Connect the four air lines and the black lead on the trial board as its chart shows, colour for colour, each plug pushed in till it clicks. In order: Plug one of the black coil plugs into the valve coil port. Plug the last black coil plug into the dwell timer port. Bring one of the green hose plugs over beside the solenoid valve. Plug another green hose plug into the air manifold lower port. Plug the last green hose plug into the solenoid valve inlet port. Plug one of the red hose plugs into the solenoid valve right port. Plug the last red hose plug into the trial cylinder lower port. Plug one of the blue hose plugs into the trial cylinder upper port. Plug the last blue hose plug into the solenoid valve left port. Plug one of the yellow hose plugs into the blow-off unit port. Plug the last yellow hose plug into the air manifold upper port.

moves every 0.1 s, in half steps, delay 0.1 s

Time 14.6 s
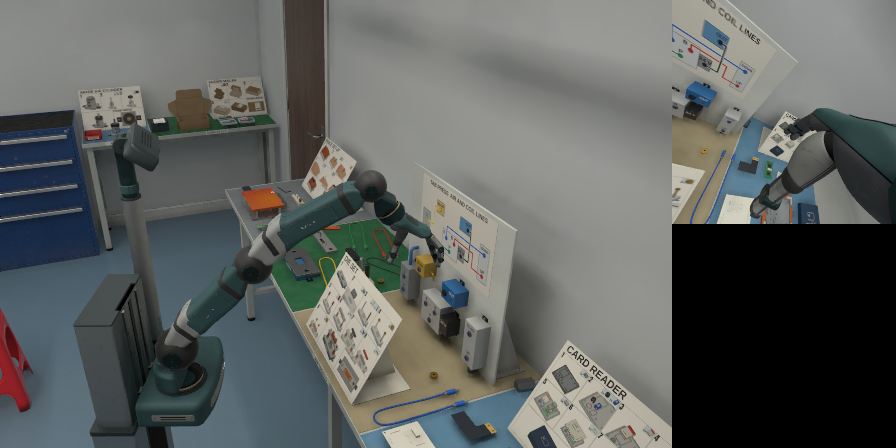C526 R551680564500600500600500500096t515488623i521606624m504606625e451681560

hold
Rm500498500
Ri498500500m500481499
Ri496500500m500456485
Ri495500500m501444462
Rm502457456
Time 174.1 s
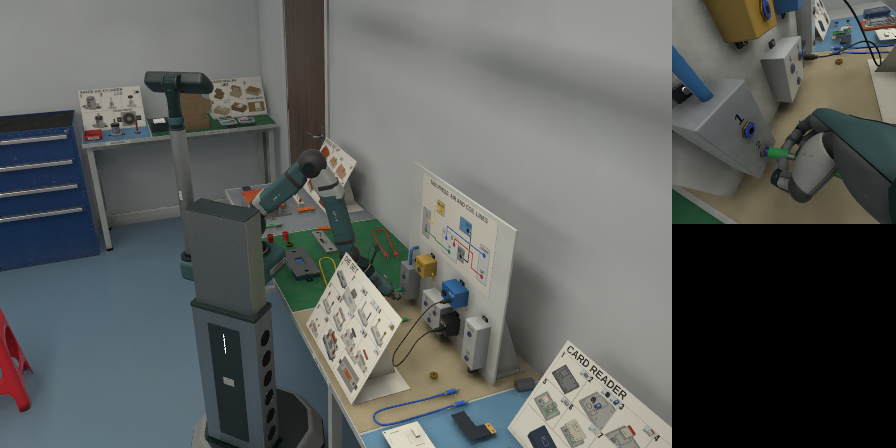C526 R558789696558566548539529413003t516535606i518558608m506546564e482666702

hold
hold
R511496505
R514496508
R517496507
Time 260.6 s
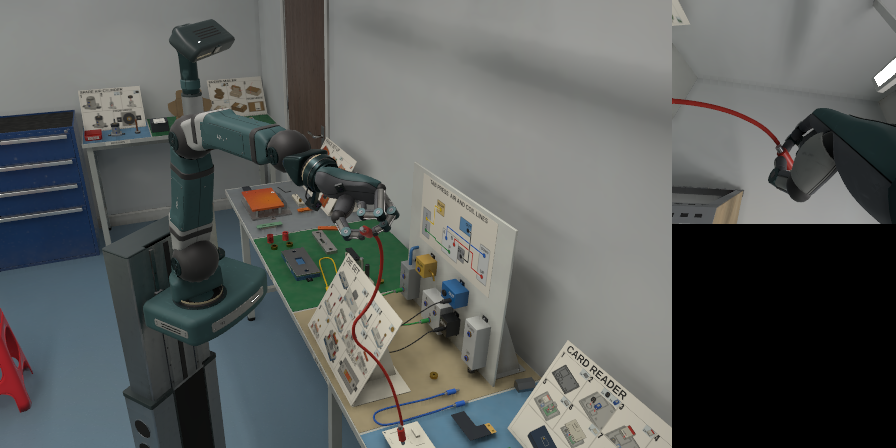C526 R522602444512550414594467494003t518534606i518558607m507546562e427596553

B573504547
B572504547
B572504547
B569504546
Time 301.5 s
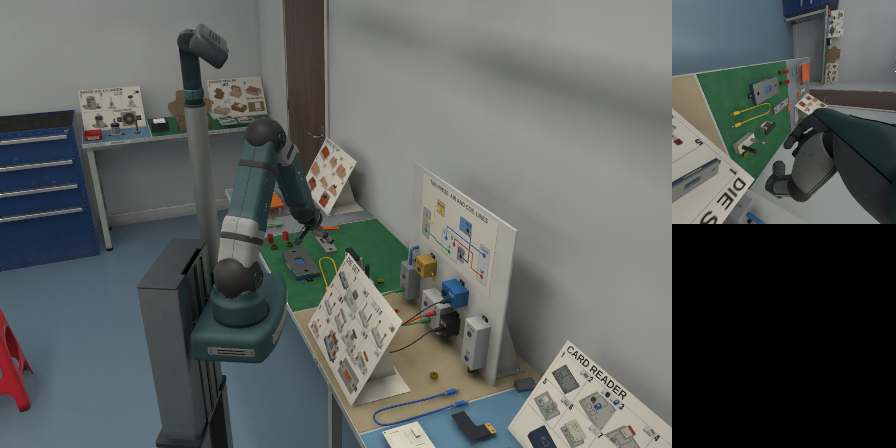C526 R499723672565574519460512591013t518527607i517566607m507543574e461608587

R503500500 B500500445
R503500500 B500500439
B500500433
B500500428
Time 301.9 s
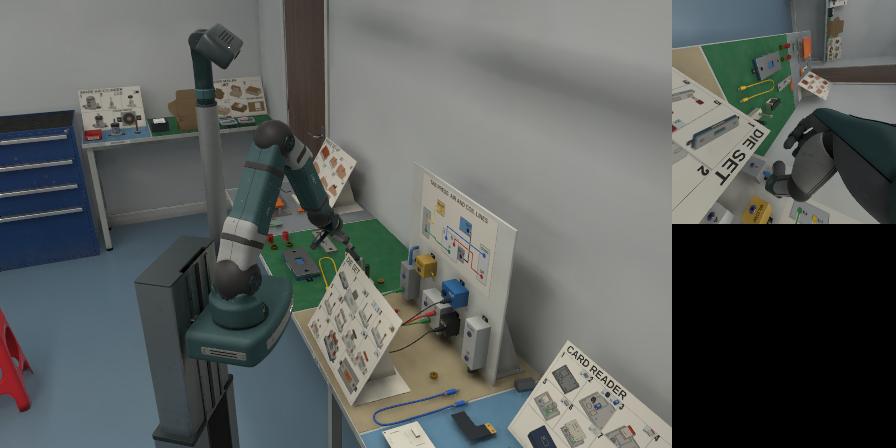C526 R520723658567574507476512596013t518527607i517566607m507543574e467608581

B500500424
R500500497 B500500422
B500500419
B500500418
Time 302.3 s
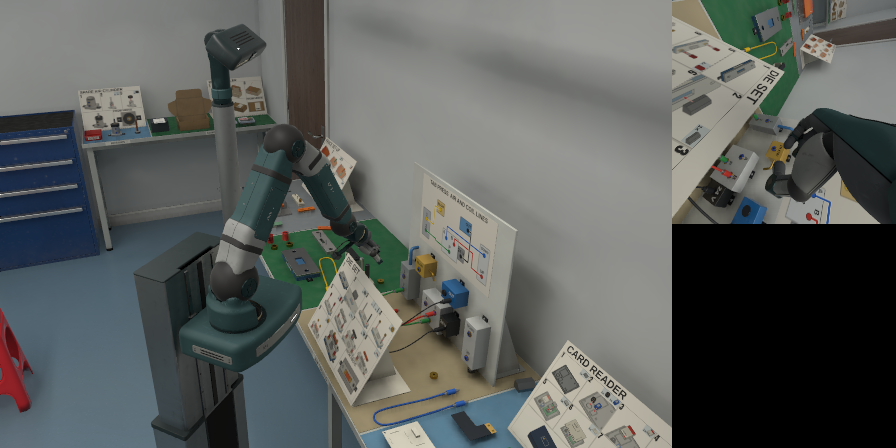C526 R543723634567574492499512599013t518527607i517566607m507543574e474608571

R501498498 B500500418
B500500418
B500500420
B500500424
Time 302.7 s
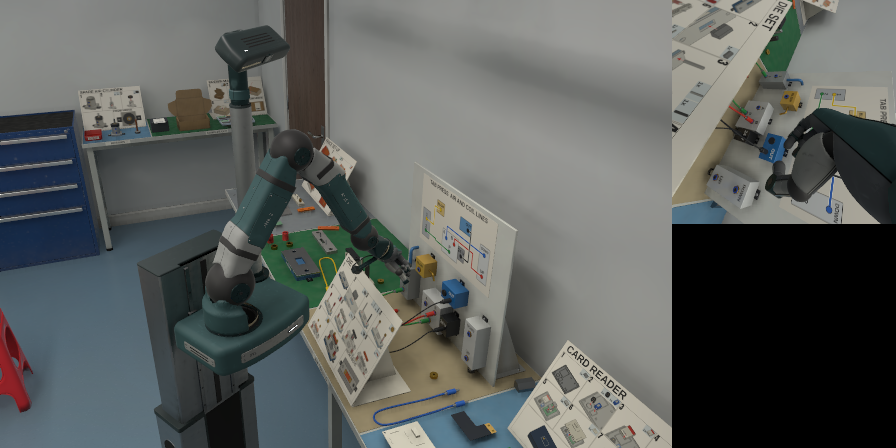C526 R560723603563574476523512597013t518527607i517566607m507543574e478608559

B500500427
B500500432
B500500439
R500500500 B500500446
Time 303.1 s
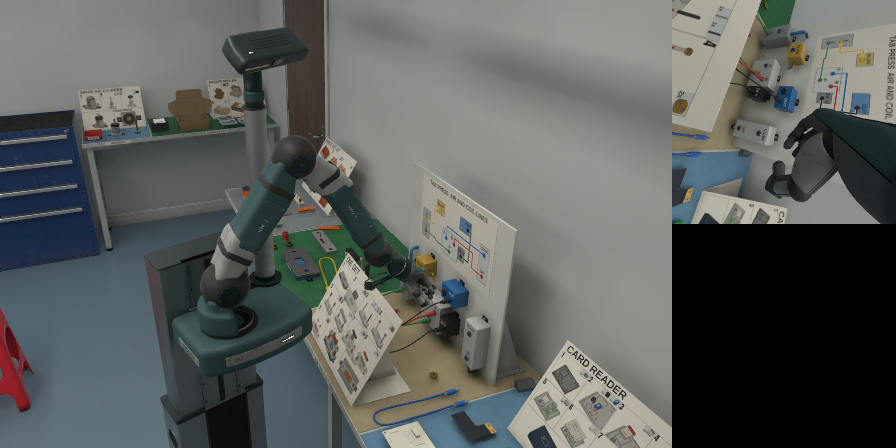C526 R569723574556574463543512589013t518527607i517566607m507543574e480608548

B500500453
B500500460
R500500500 B500500469
R499500502 B500500478
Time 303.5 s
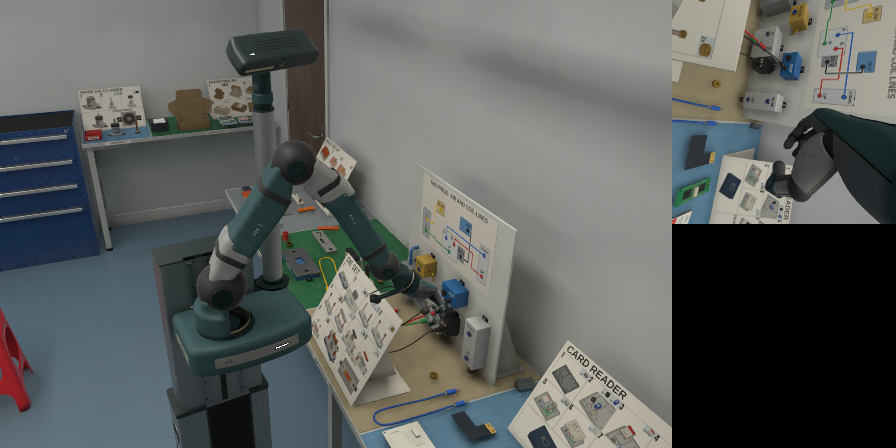C526 R572723555551574456555512583013t518527607i517566607m507543574e479608542

B500500487
R499500502
B503500505
B508500514
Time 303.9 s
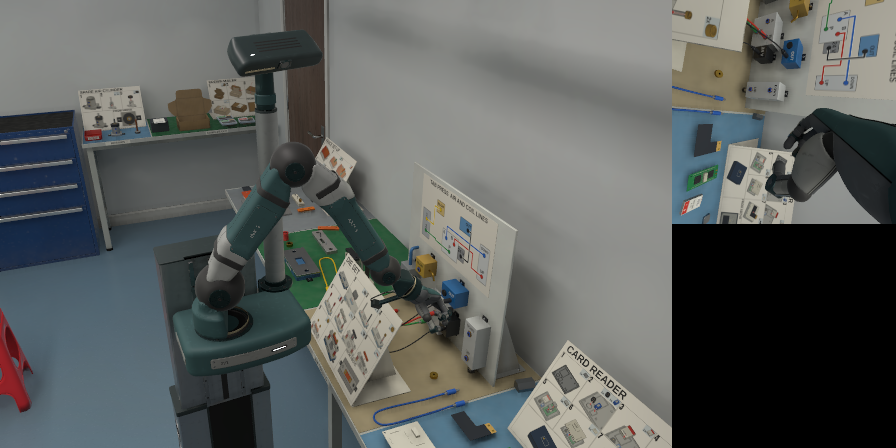C526 R572723551550574454557512581013t518527607i517566607m507543574e479608541

B513500522
R501500498 B518500529
B523501537
B527501545
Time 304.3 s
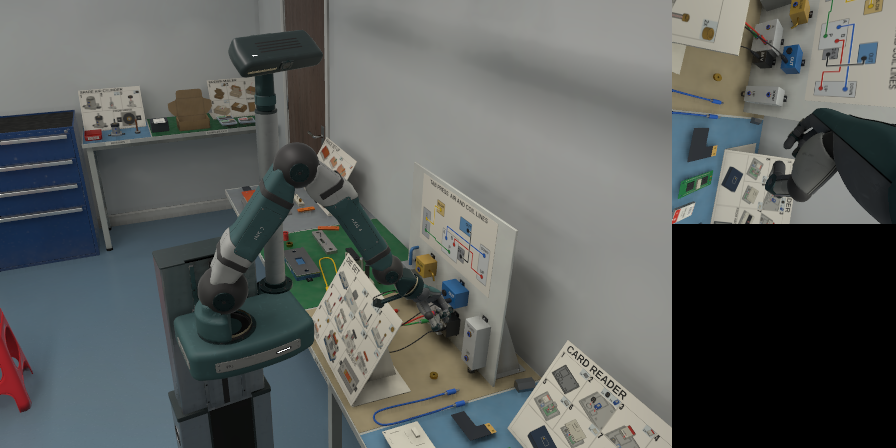C526 R573723554552574457552512584013t518527607i517566607m507543574e482608539

R500500500 B531501551
R500500500 B535502557
B539502564
B542503567
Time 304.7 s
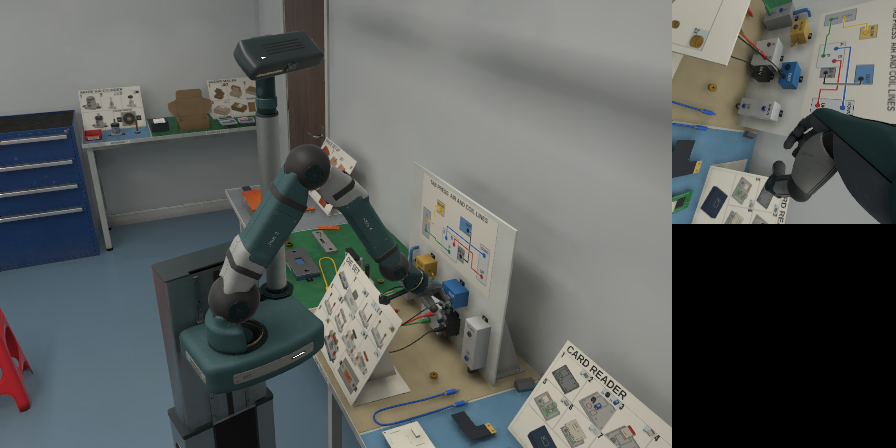C526 R577723566559574467537512592013t518527607i517566607m507543574e491608535

B545503572
B547503575
R499500502 B549504578
B550504582
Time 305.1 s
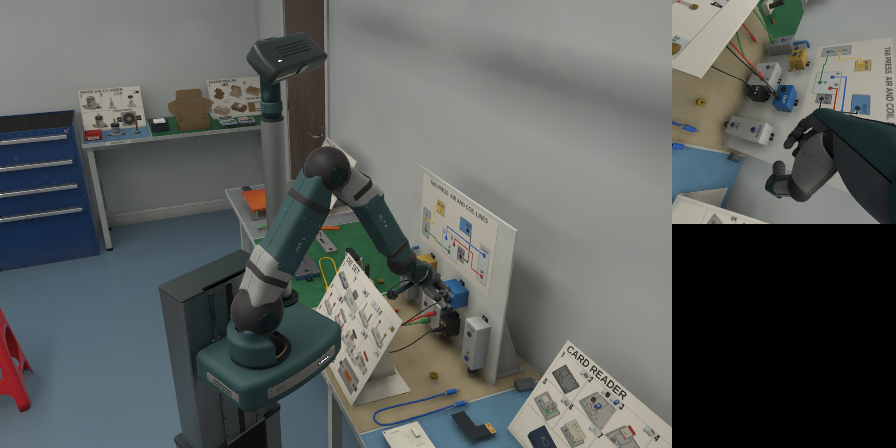C526 R580723579564574479519512597013t518527607i517566607m507543574e499608533

B551504582
B552504582
R502500501 B552504583
B551504582
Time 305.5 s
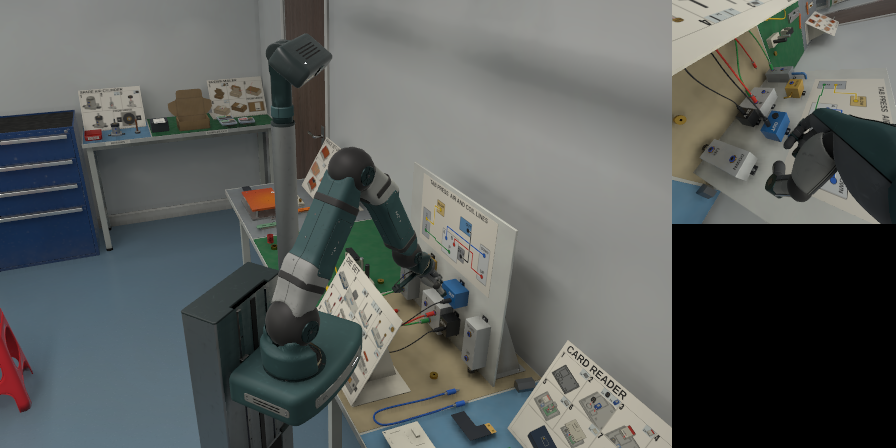C526 R578723599567574497491512599013t518527607i517566607m507543574e516608532

B550504580
B548504578
B546504574
B544504570
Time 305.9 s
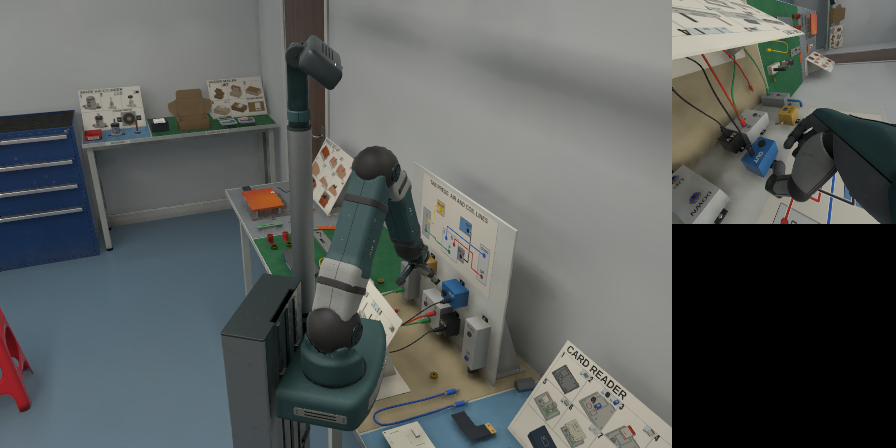C526 R572723616566574514467512594013t518527607i517566607m507543574e528608535

B541503565
R500500500 B538503559
B535503554
B531502548
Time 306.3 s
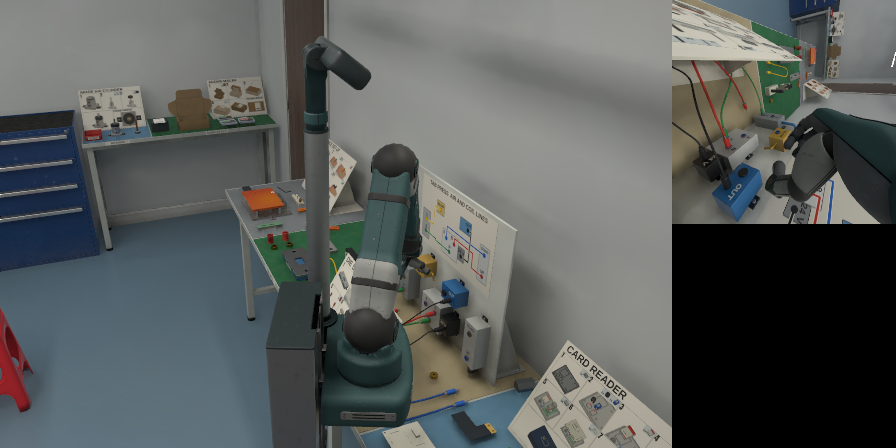C526 R565723627562574526449512585013t518527607i517566607m507543574e537608540

B526502540
B521502534
R498500499 B516501527
B512501518
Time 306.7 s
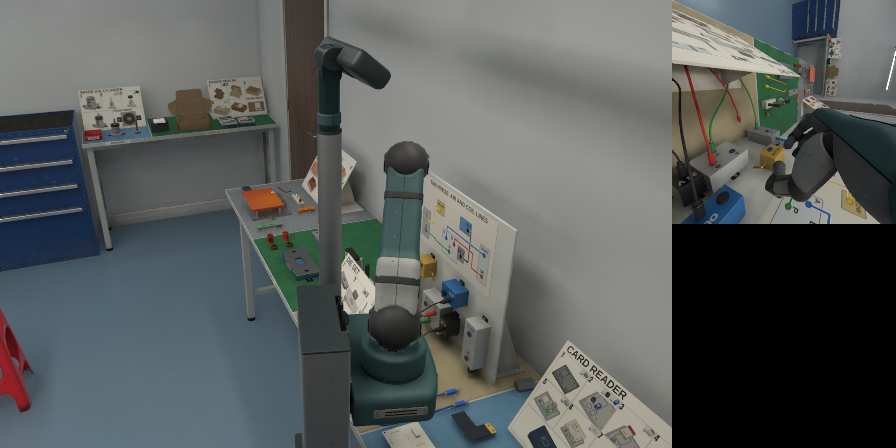C526 R560723634558574534439512579013t518527607i517566607m507543574e541608543

R501500498 B507501512
hold
hold
R499520522496502502500 B500500500
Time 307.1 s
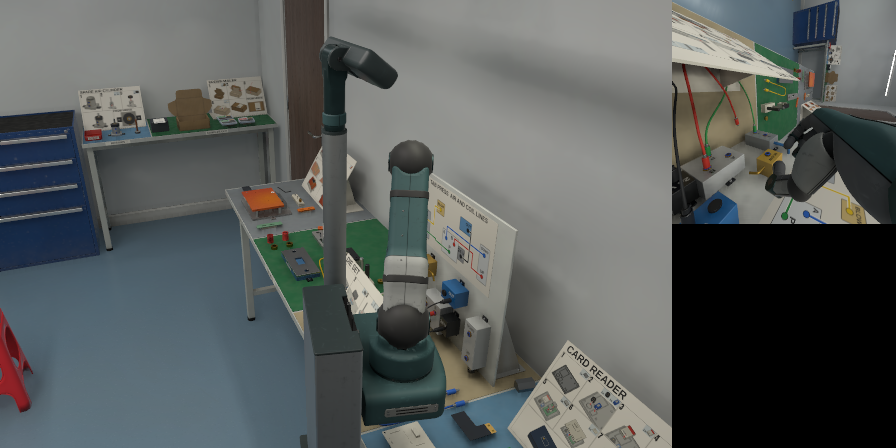C526 R559723635558574535438512577013t518527607i517566607m507543574e543608544

R504542545492506507500
R507562562490508510500
R504570570491508509500
R498574570491506509500
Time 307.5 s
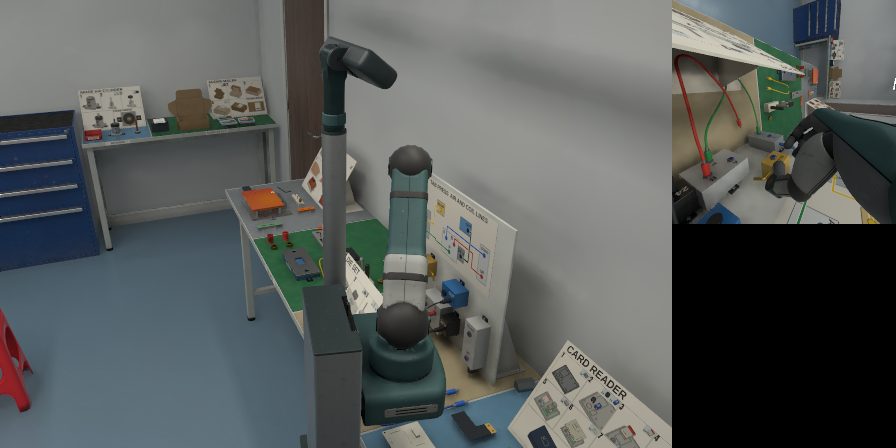C526 R560734645555579528441514579013t518527607i517566607m507543574e544619557

R497576569492506507500
R495580568495504506500
R493582567498504506500
R490580565502502504500
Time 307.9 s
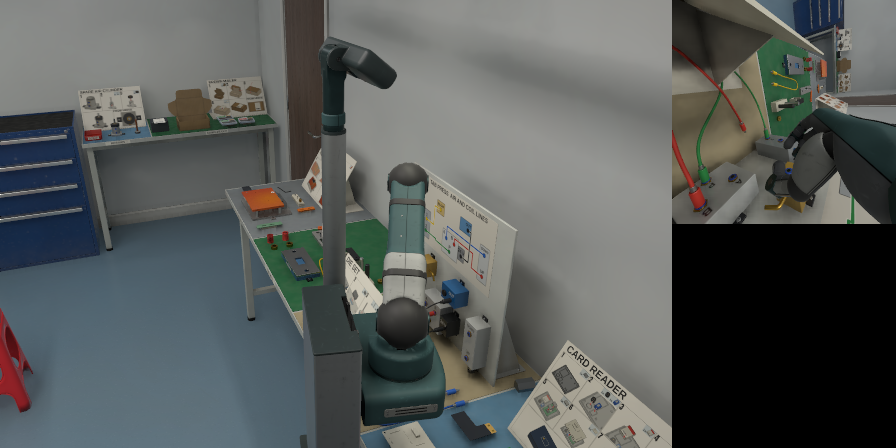C526 R560751660552583521443515581013t518527607i517566607m507543574e545636571

R487580562505502504500
R485584558508502503500
R484588555510502503500
R482590549513502502500
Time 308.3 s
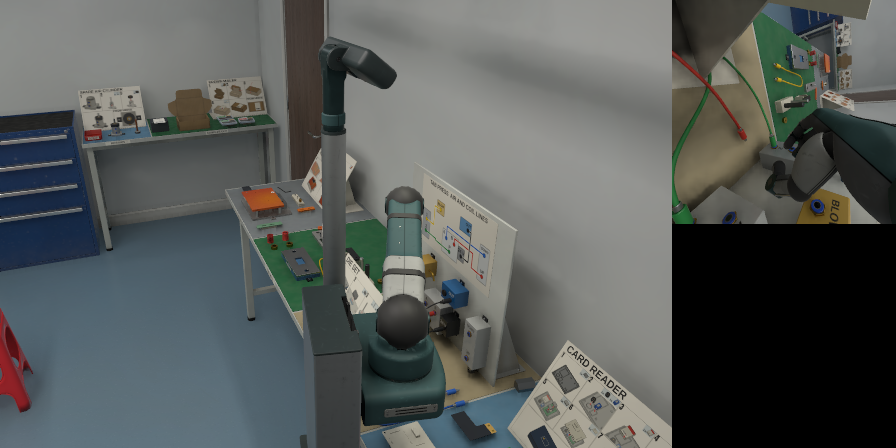C526 R558769673550584523444511582013t518527607i517566607m507543574e545657581

R482590539515502503500
R484580528515502503500
R486562519512502504500
R490534510509500501500
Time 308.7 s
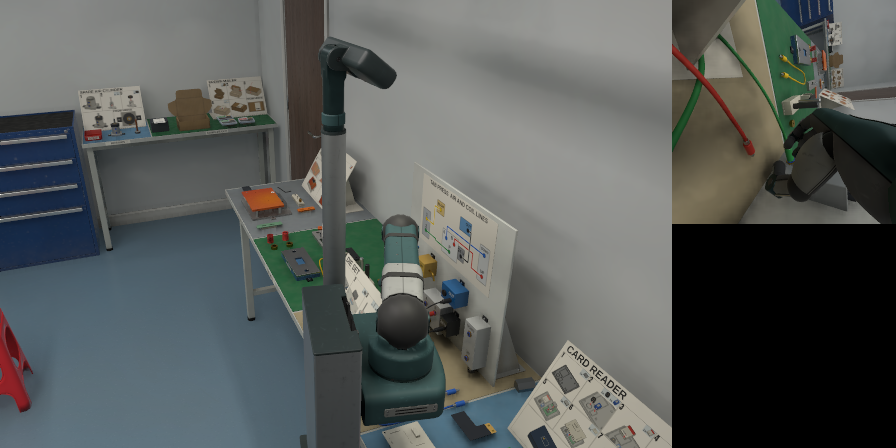C526 R555787681548583529445502584013t518527607i517566607m507543574e544677584

R493510502
hold
hold
hold
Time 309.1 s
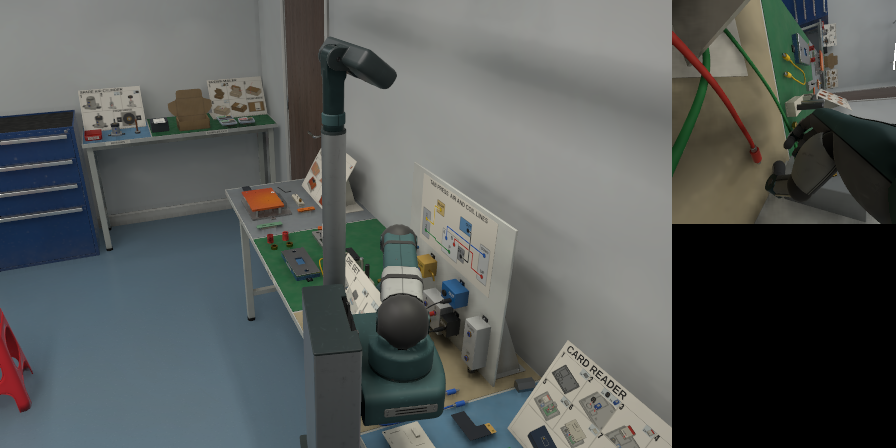C526 R554789682548582531445500584013t518527607i517566607m507543574e543678584

hold
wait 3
R500512500501498498500
R501524498502496497500
R503534500504496495500
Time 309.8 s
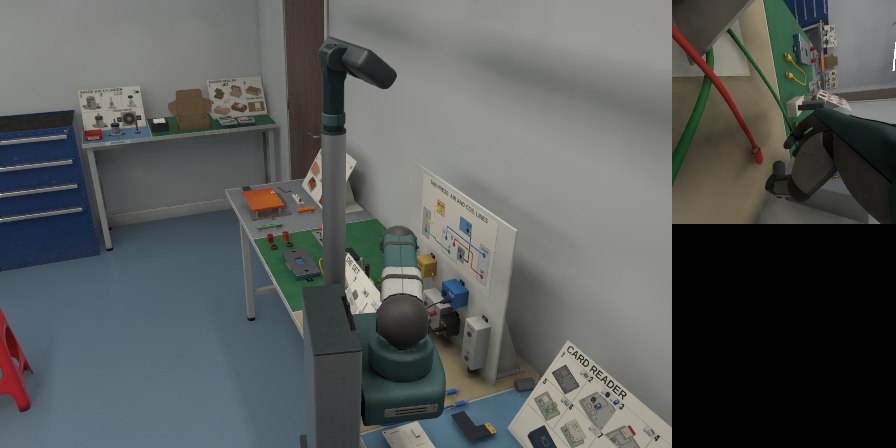C526 R554792682548581532444500583013t518527607i517566607m507543574e543681584

R504538501504496495500
R503538500502498497500
R502532501
R502524501
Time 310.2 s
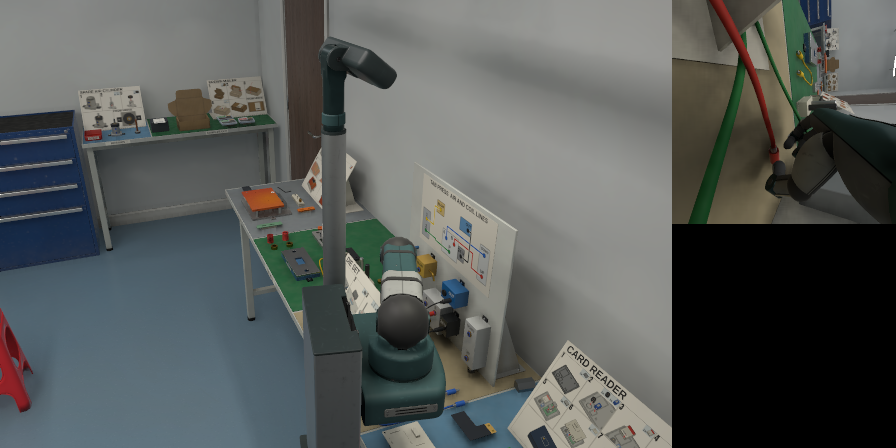C526 R555800682550580534443500582013t518527607i517566607m507543574e544689584

R502518501
hold
hold
hold
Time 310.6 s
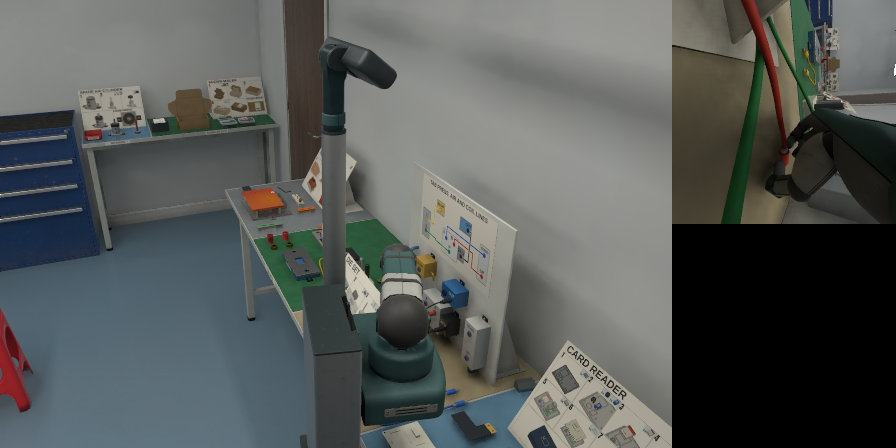C526 R555802682550579535443500582013t518527607i517566607m507543574e544692583

R498502499t500505500i501495500
R500504500
hold
Ri500495501
Rt500501500
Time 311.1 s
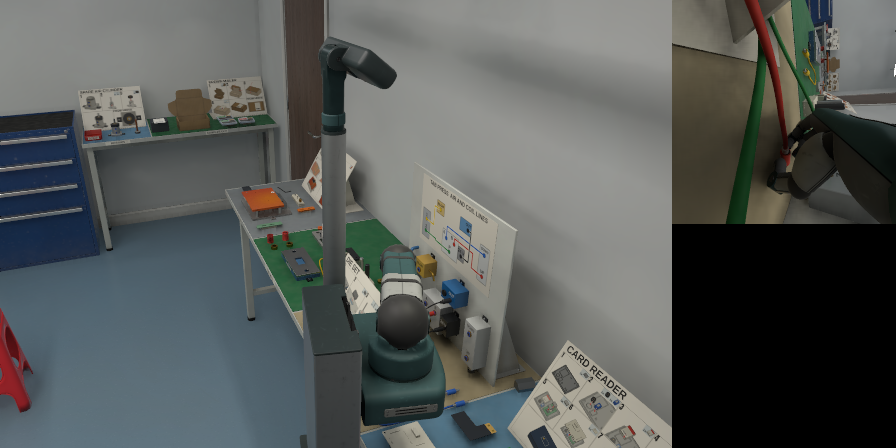C526 R555802682550579534443500582006t518532607i518562608m507543574e544693583

Rt500498500i500495500
Rt500501499i500498498
Rt501506496i502494495m500500498
Rt501512494i502491494m500500497
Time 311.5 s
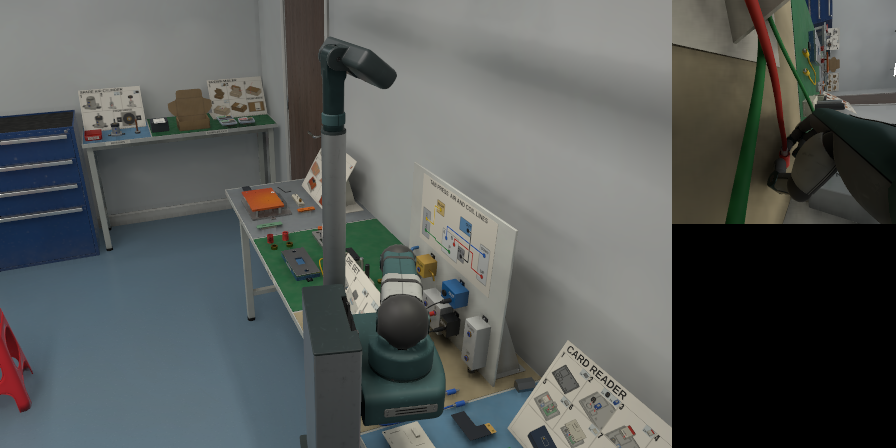C526 R555802682550579535443500582005t518531607i518558608m507543574e544693583

Rt501511494i502490494m500500497
Rt501512495i502488494m500500497
Ri502487493m500500497
Rt501512495m500500497
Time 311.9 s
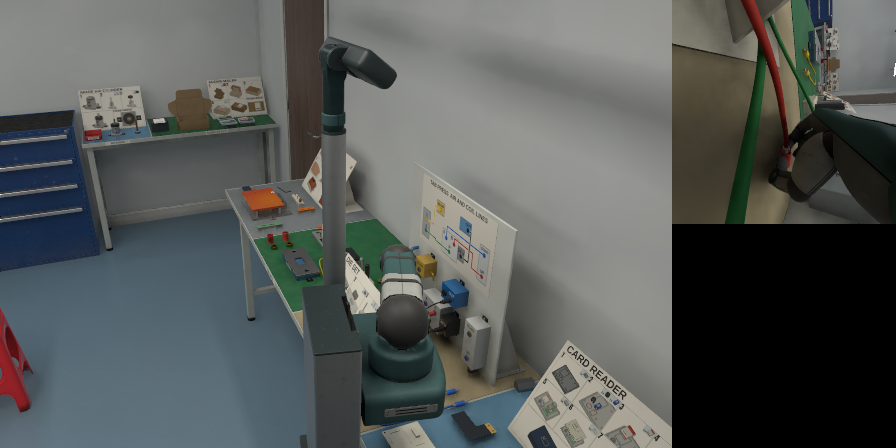C526 R555802682550579535443500582002t518534605i519558607m507543571e544693583

Rt501512495i501486493m500500497
Ri499487492m500500497
R500498497t503515493i500484490m500500497
R500488500t504520488i504480485m500500497
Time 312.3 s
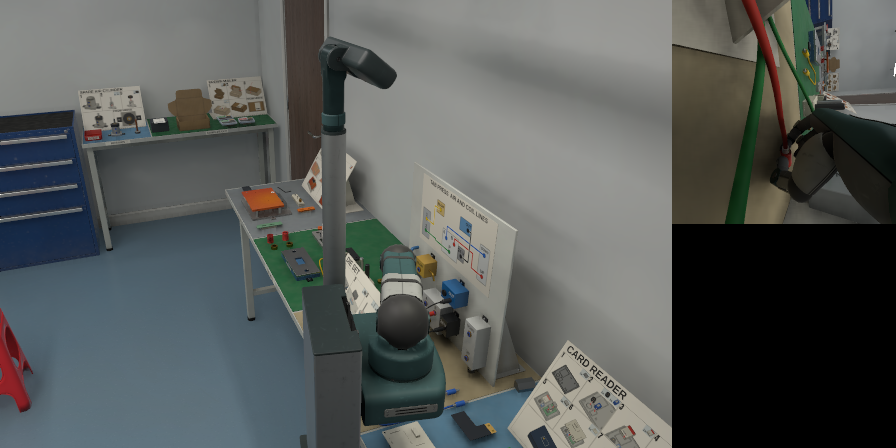C526 R555802682550579535443500582001t517535605i520557608m507543567e544693583

R499474502501498498500t504520488i503479485
R499456502t504521487i504478484m500501498
R499440502501496496500t504521488
R502424501501494491500m500501499
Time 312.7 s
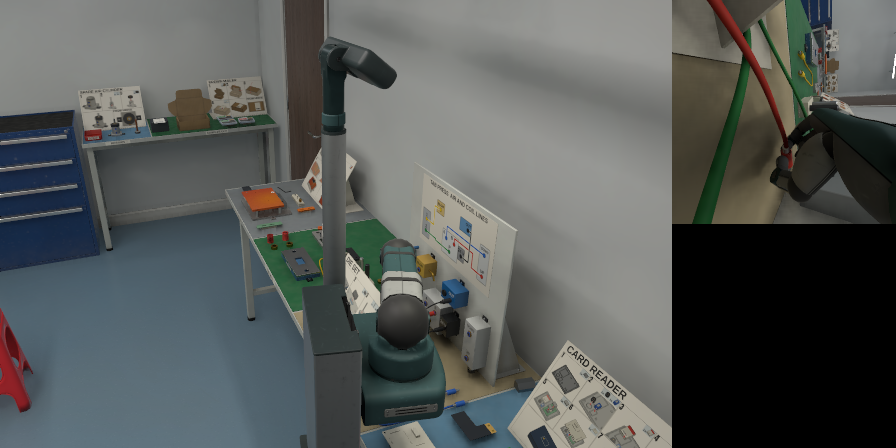C526 R555795683550579536442500581000t517535605i518557608m507544564e543683584

R501412498503492490500m500501499
R501404496504490488500
R502402494503490485500
R503400490503488485500
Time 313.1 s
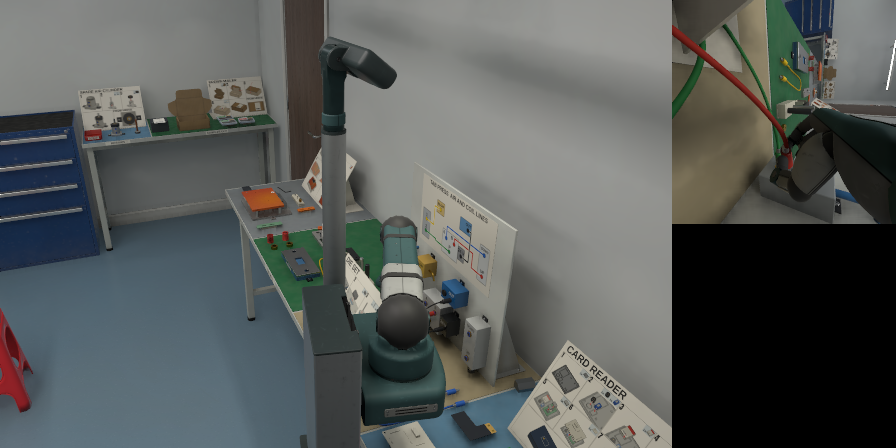C526 R555776682554573542437503577001t517535605i518557608m507545563e543665583

R503400485503488485500
R504402478503490485500
R504402474505490484500
R509406467505490484500
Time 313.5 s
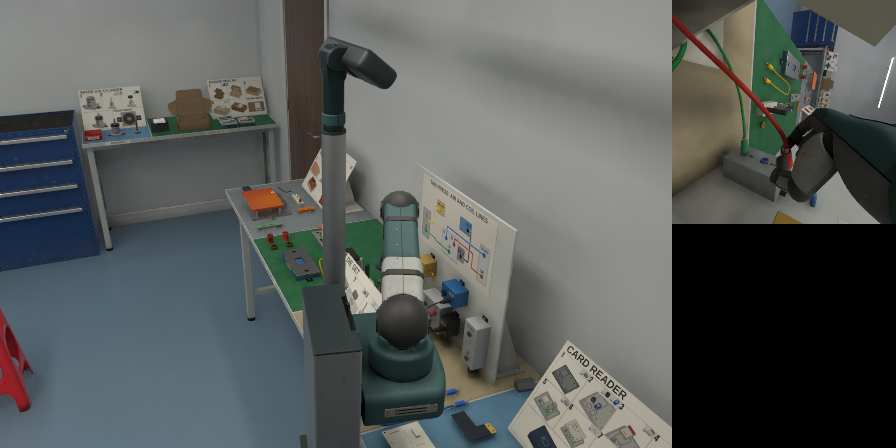C526 R555755679558565548431508572001t517535605i518557608m507545563e542645577

R514410461506492485500
R518414451508494486500
R526420444508498489500
R534430436510502493500
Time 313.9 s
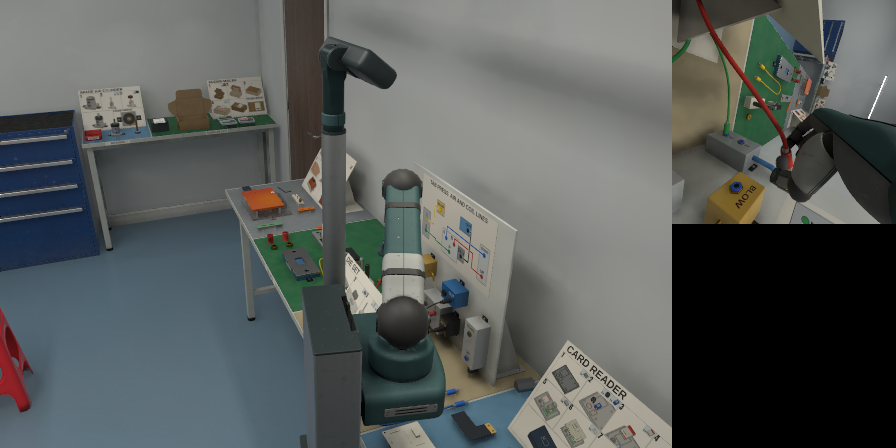C526 R557735670562555555428512568001t517535605i518557608m507545563e543629566

R543440430514506495500
R553456425517512500500
R559470422518516506500
R563482420516520509500
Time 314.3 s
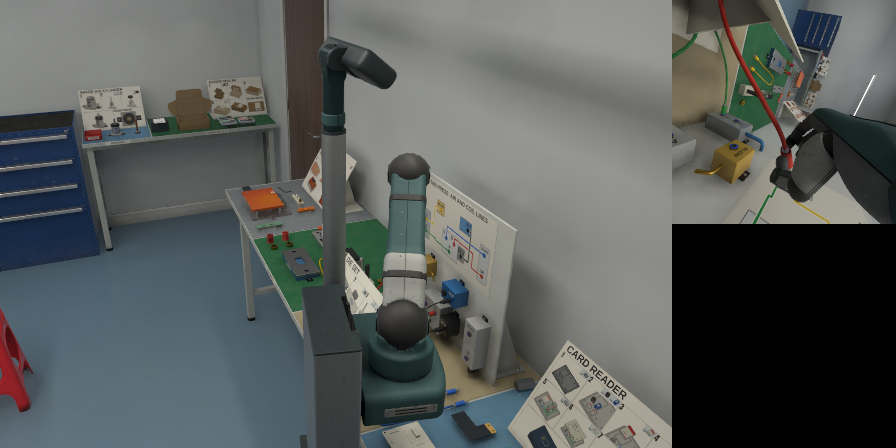C526 R566723655566548557432505574001t517535605i518557608m507545563e546618556

R562492419515520511500
R559504416509520509500
R554514413502518507500
R546524413495514504500
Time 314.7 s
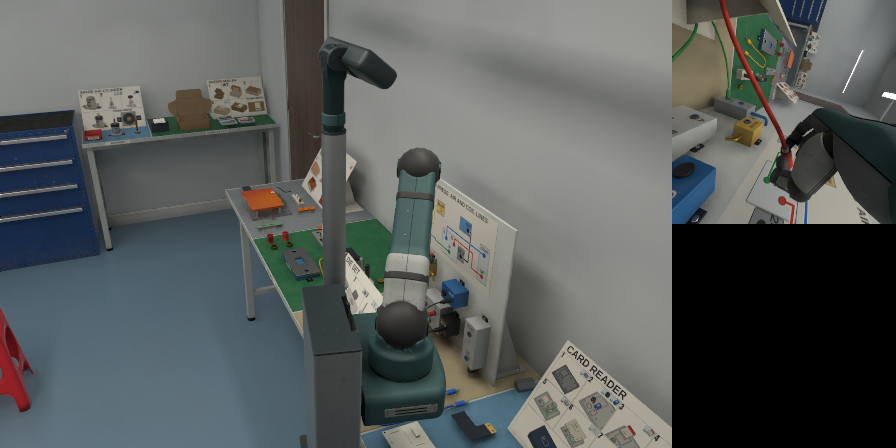C526 R578722637570549552443495582001t517535605i518557608m507545563e551614551

R539534412486512502500
R530542415477510501500
R523550418472508502500
R521556421469506502500
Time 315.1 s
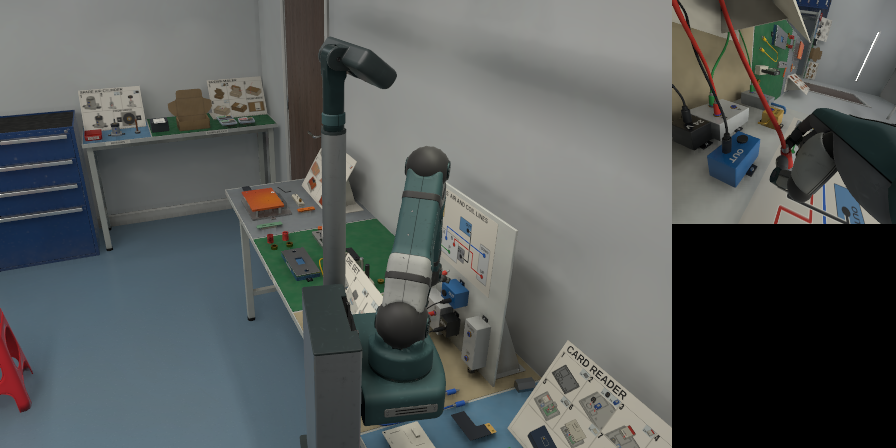C526 R584730618573555540450503586001t518535605i518557608m507545563e554613548

R517562423469504502500
R516568430475506504500t504521489i505478483
R516576440479506505500
R518586459489508505500
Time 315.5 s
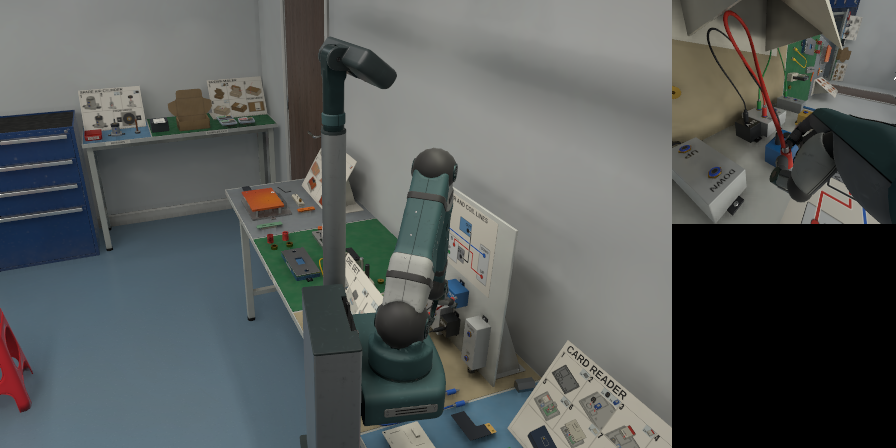C526 R588745602573563526453519586001t518535605i519557608m507545563e560617552

R518594476496510505500
R518596486505510504500
R514592491510510503500
R511584491510510503500
